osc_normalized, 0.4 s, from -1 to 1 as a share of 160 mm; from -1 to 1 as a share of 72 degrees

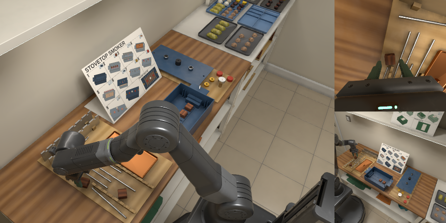R 581 198 61, 0 0 -100, 34 -94 0, 50. Base. Camera 95 477 1036, 31 -58 -75, -84 -54 7

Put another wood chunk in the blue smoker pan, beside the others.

[-0.001, -0.001, -0.150, 0.000, 0.000, 0.000, 0.09, 0.000, 0.000, 0.000]
